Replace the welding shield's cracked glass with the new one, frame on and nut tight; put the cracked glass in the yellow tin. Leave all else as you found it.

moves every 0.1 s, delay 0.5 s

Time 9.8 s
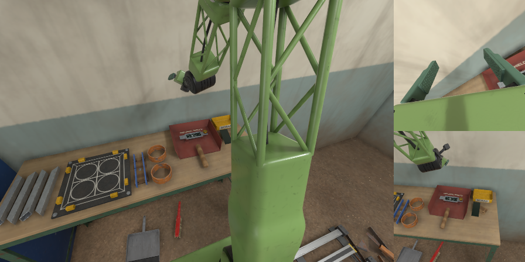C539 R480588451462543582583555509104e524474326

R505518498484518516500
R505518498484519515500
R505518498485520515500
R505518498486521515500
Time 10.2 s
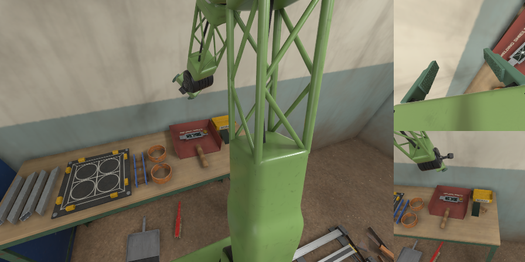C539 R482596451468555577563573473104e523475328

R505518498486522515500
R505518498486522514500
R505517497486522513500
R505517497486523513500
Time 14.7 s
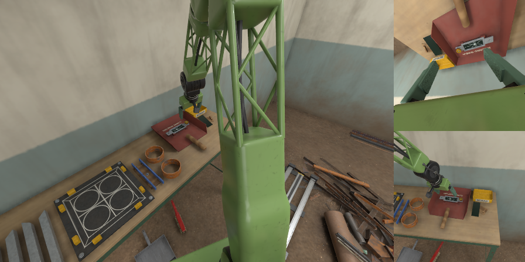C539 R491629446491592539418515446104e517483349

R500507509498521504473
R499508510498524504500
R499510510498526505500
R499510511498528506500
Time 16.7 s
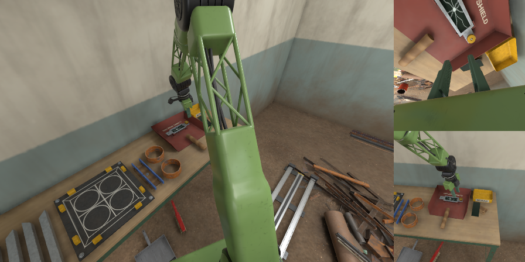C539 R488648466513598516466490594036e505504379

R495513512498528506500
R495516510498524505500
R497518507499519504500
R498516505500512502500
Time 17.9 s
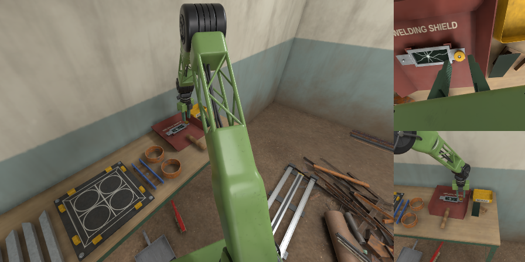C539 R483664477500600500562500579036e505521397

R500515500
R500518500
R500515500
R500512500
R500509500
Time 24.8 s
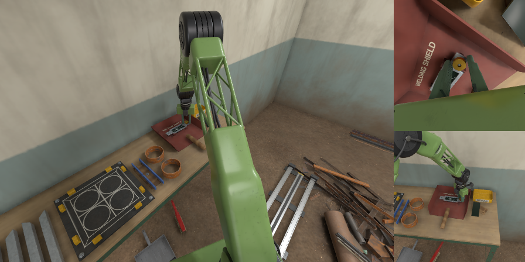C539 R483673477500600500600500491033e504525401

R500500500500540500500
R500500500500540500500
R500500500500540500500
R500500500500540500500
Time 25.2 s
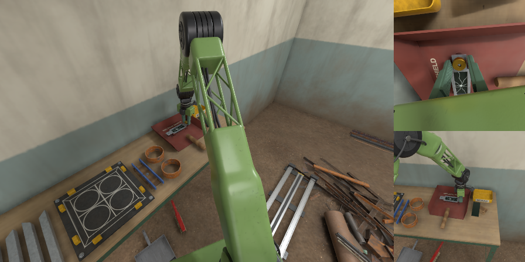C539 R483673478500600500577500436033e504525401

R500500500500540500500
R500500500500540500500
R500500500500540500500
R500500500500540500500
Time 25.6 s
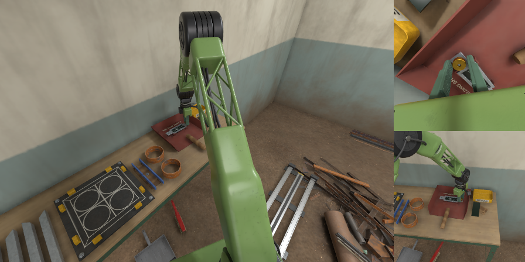C539 R483673478500600500526500403033e504525401

R500500500500540500500
R500500500500539500500
R500500500500539500500
R500500500500540500500
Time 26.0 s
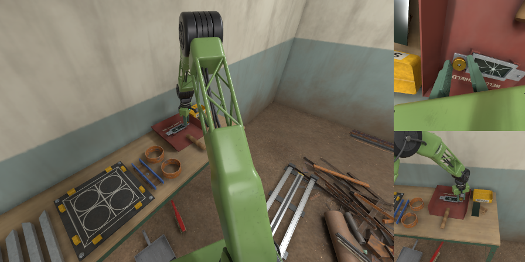C539 R483673478500600500466500406033e504525401

R500500500500540500500
R500500500500540500500
R500500500500540500500
R500500500500540500500
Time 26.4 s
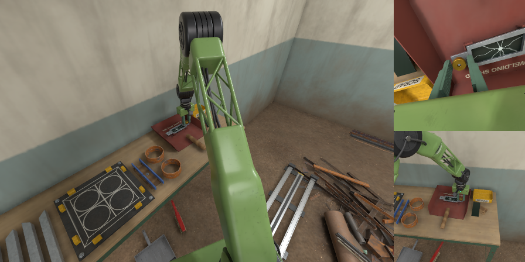C539 R483673478500600500424500436033e504525401

R500500500500540500500
R500500500500540500500
R500500500501540500500
R500500500501540500500
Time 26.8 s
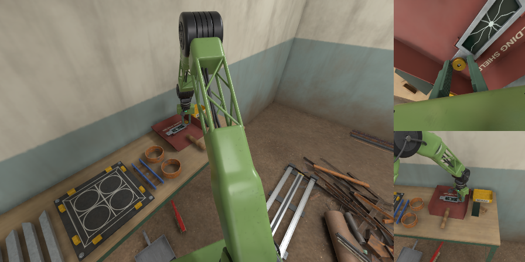C539 R483673478500600500400500498033e504526401

R500500499500540500500
R500500500500540500500
R500500500500540500500
R500500500500540500500
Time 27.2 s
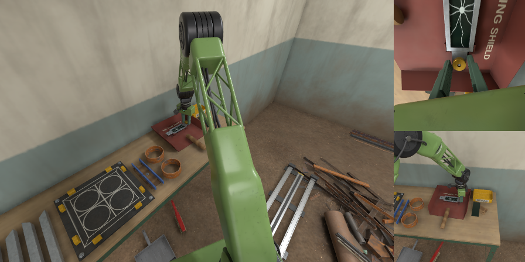C539 R483673478500600500413500549033e504526401

R500500500500540500500
R500500500500540500500
R500500500500540500500
R500500500500540500500
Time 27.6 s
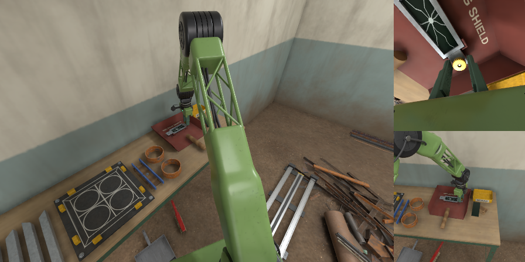C539 R483673477500600500464500593033e504525401

R500500500500540500500
R500500500500540500500
R500500500500540500500
R500500500500537500500
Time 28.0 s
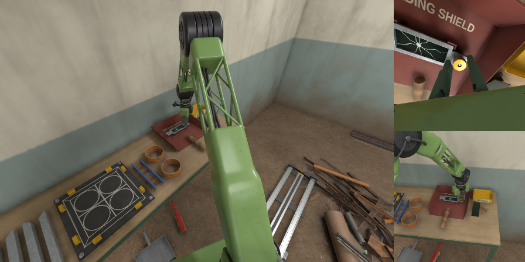C539 R483673477500600500516500599033e504525401

R500500500500523500500
hold
hold
R500500500500500500489
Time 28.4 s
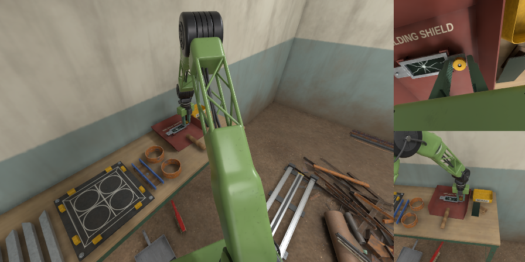C539 R483673477500600500575500566033e504525401

hold
hold
hold
hold
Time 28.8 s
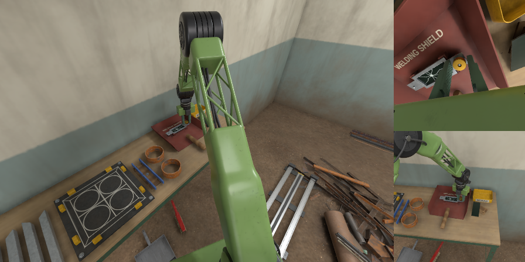C539 R483673477500600500590500543033e504525401

R500500500500500500496
hold
hold
R500500500500483500500
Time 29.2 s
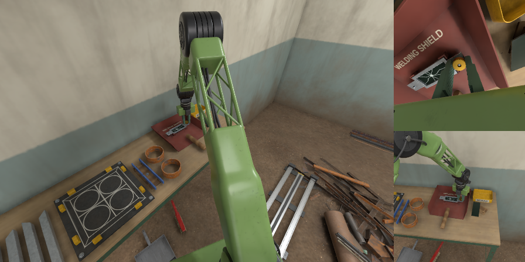C539 R483673477500600500590500543025e504525401

R500500500500466500500
R500500500500460500500
R500500500500460500500
R500500500500460500500
R500500500500460500500
R500500500500460500500
R500500500500460500500
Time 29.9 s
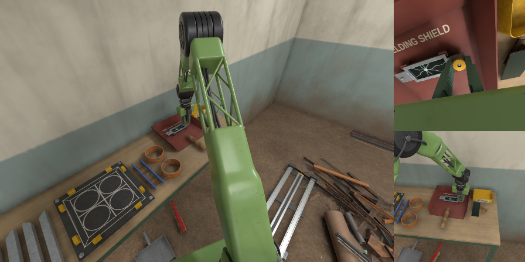C539 R483673477500600500572500570025e504526401

R500500500500460500500
R500500500500460500500
R500500500500460500500
R500500500500460500500
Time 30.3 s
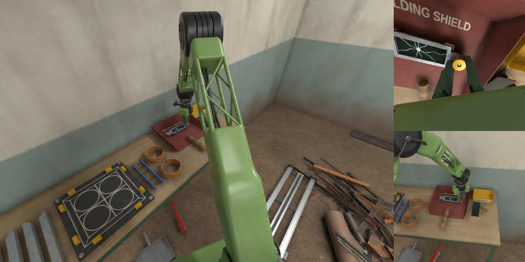C539 R483673477500600500519500598025e504525401

R500500500500460500500
R500500500500460500500
R500500500500460500500
R500500500500460500500
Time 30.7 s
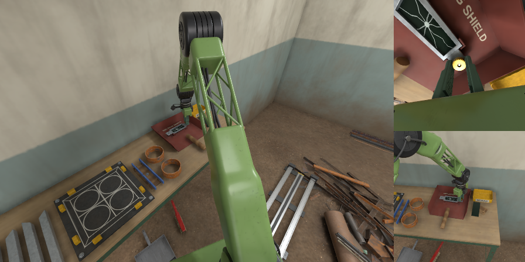C539 R483673478500600500467500594025e504525401

R500500500500460500500
R500500500500460500500
R500500500500460500500
R500500500500460500500
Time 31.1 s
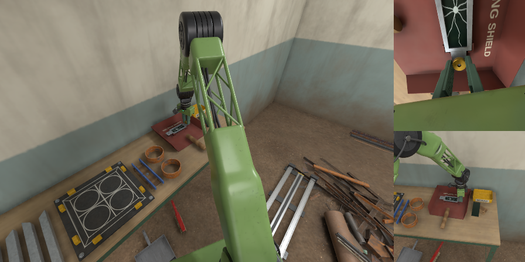C539 R483673478500600500415500552025e504525401

R500500500500460500500
R500500500500460500500
R500500500500460500500
R500500500500460500500
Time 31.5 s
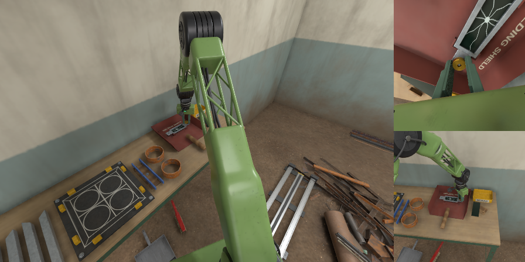C539 R483673478500600500400500494025e504525401

R500500500500460500500
R500500500500460500500
R500500500500460500500
R500500500500460500500
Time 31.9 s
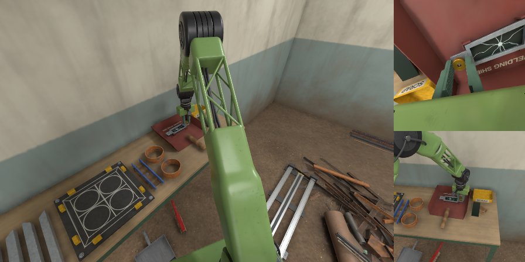C539 R483673478500600500421500438025e504525401

R500500500500460500500
R500500500500460500500
R500500500500460500500
R500500500500460500500
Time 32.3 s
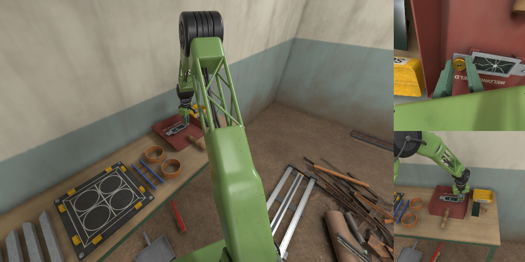C539 R483673478500600500471500404025e504525401

R500500500500460500500
R500500500500460500500
R500500500500460500500
R500500500500460500500
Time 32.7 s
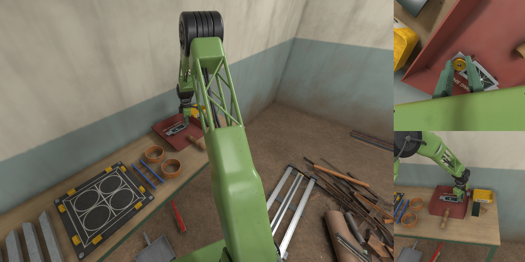C539 R483673477500600500530500405025e504525401

R500500500500460500500
R500500500500460500500
R500500500500462500510
R500500500500477500508
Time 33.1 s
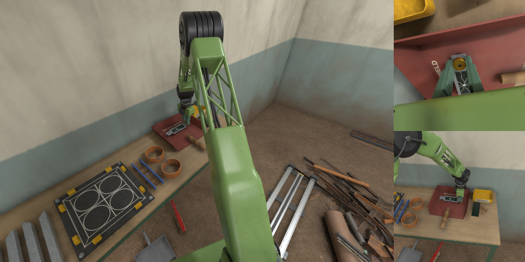C539 R483673477500600500579500439025e504525401

R500500500500492500500
hold
hold
hold
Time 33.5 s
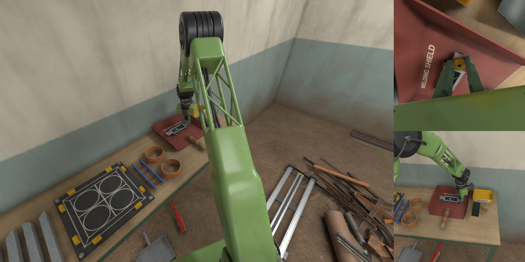C539 R483673477500600500600500495025e504525401

R500500500500517500500
R500500500500534500500
R500500500500540500500
R500500500500540500500
R500500500500540500500
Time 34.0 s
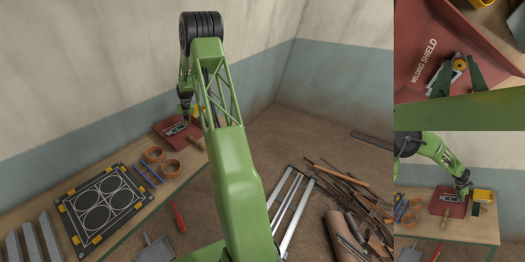C539 R483673477500600500600500509033e504525401

R500500500500540500500
R500500500500540500500
R500500500500540500500
R500500500500540500500
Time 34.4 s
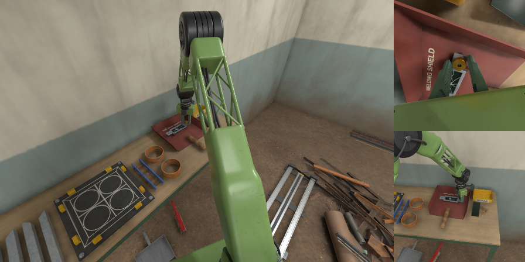C539 R483673477500600500595500469033e504525401

R500500500500540500500
R500500500500540500500
R500500500500540500500
R500500500500540500500
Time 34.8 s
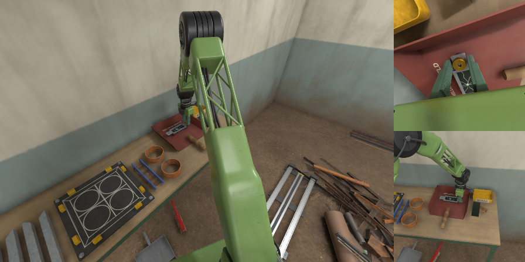C539 R483673477500600500560500420033e504525401

R500500500500540500500
R500500500500540500500
R500500500500540500500
R500500500500540500500
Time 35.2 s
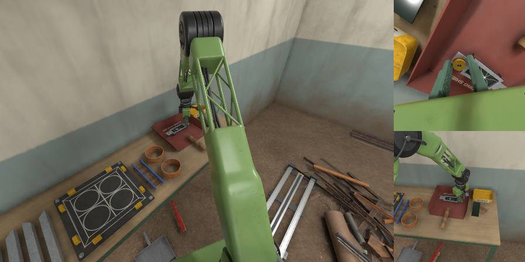C539 R483673477500600500511500401033e504525401

R500500500500540500500
R500500500500540500500
R500500500500540500500
R500500500500540500500
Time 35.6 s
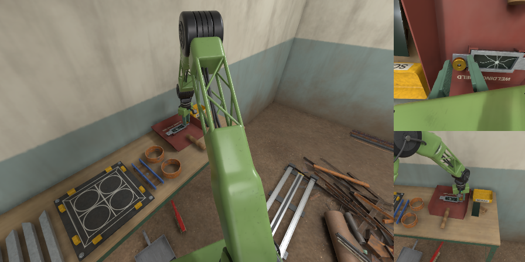C539 R483673477500600500446500416033e504525401

R500500500500540500500
R500500500500540500500
R501500500500540501500
R501500500500540501500
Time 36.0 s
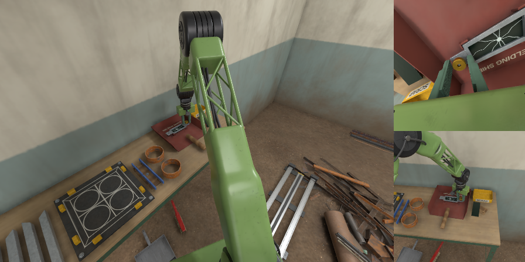C539 R483673477500600500408500462033e504525401

R500500500500540500500
R499500500500540500500
R500500500500540500500
R501500500500540500500
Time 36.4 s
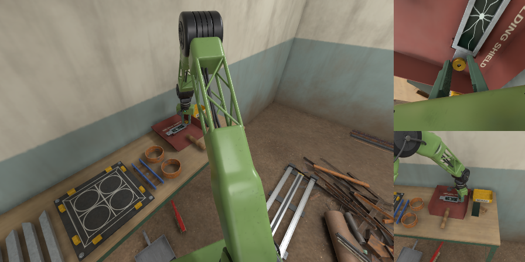C539 R483673477501600500402500521033e504525401

R500500500500540500500
R500500500500540500500
R500500500500540500500
R500500500500540500500
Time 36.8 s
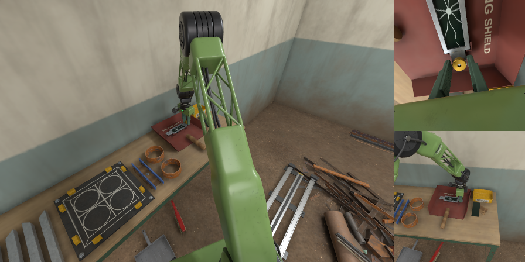C539 R483673477500600500427500568033e504525401

R500500500500540500500
R500500500500540500500
R500500500500540500500
R500500500500540500500
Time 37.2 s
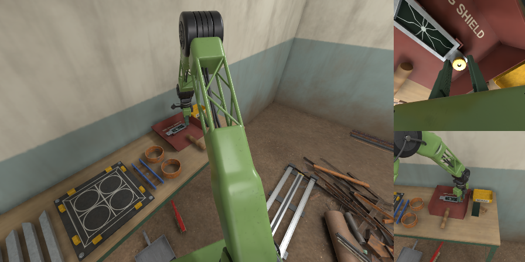C539 R483673478500600500486500599033e504525401

R500500500500540500500
R500500500500537500500
R500500500500523500500
R500500500500508500500
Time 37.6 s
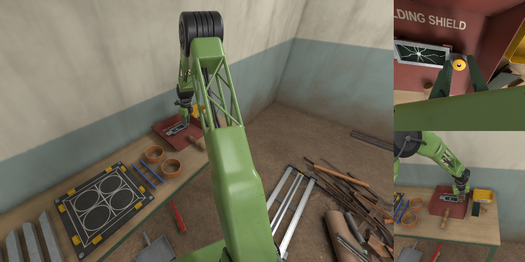C539 R483673478500600500545500589033e504525401

hold
R500500500500500500489
hold
hold
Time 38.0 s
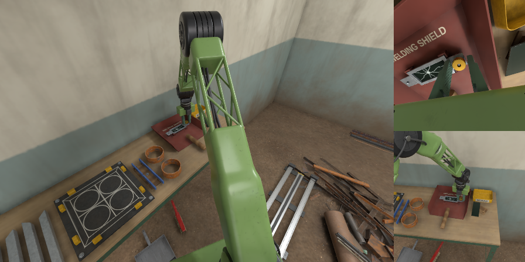C539 R483673478500600500584500554033e504525401

hold
hold
R500500500500500500496
hold
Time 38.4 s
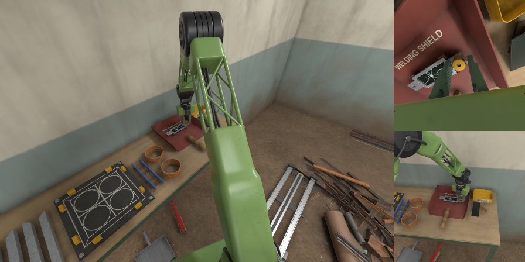C539 R483673478500600500591500542032e504525401

hold
R500500500500483500500
R500500500500466500500
R500500500500460500500
R500500500500460500500
R500500500500460500500
R500500500500460500500
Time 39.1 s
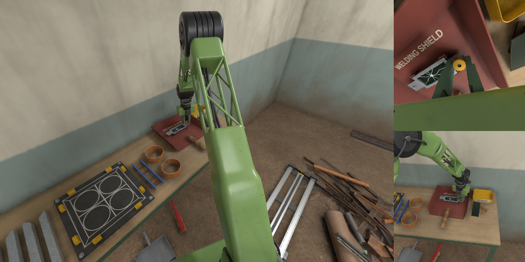C539 R483673478500600500591500542025e504525401

R500500500500460500500
R500500500500460500500
R500500500500460500500
R500500500500460500500
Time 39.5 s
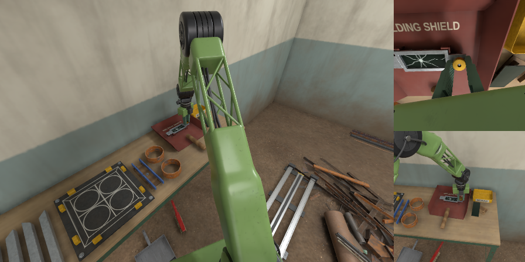C539 R483673478500600500548500588025e504525401

R500500500500460500500
R500500499500460500500
R500500499500460500500
R500500500500460500500
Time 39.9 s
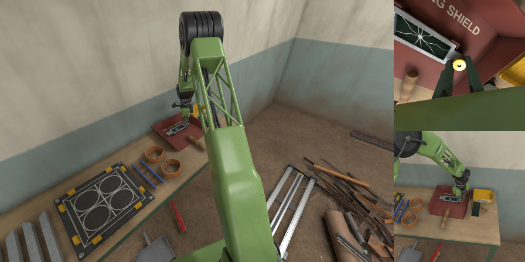C539 R483673478500600500497500600025e504525401

R500500500500460500500
R500500500500460500500
R500500500500459500500
R500500500500459500500
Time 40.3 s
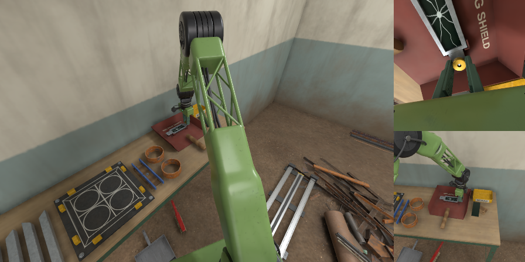C539 R483673477500600500435500576025e504525401

R500500500500460500500
R500500500500460500500
R500500500500460500500
R500500500500460500500
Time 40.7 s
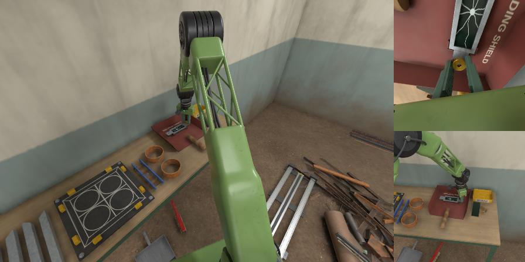C539 R483673477500600500403500525025e504525401

R500500500500460500500
R500500500500460500500
R500500500500460500500
R500500500500460500500
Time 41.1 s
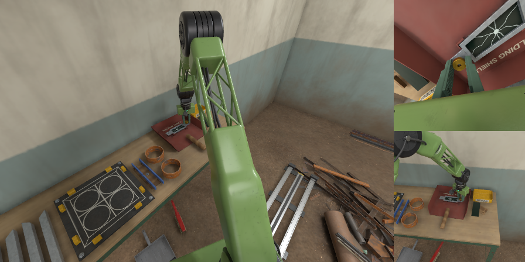C539 R483673477500600500406500465025e504525401

R500500500500460500500
R500500500500460500500
R500500500500460500500
R500500500500460500500
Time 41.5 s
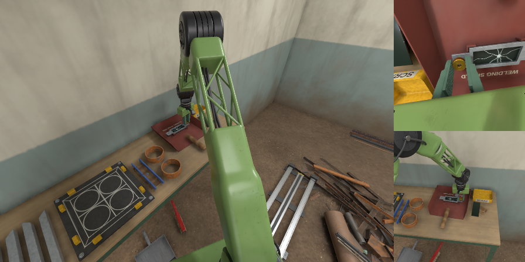C539 R483673477500600500443500418025e504525401

R500500500500460500500
R500500500500460500500
R500500500500460500500
R500500500500460500500
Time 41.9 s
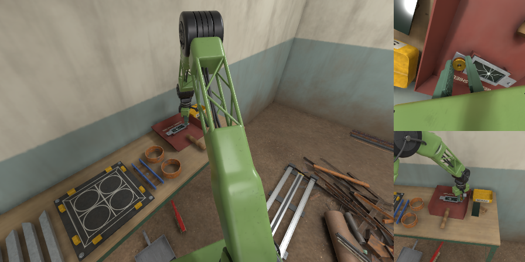C539 R483673477500600500500500400025e504525401

R500500500500460500500
R500500500500460500500
R500500500500460500500
R500500500500460500500
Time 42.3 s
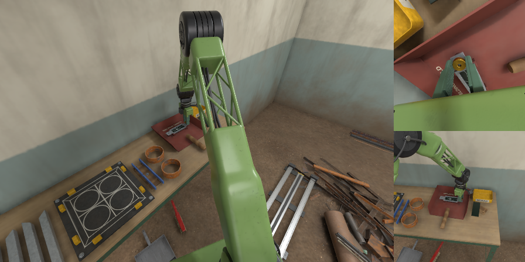C539 R483673477500600500557500418025e504525401

R500500500500462500510
R500500500500476500508
hold
hold
